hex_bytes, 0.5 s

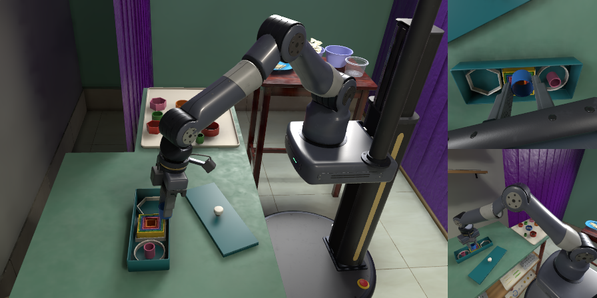R -103 662 718, -15 99 -5, 36 1 -93, 33. Base. Camera 754, 3 56 83, 100 -6 0

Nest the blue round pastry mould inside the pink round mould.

5B1AC4957800800800C7D800800800
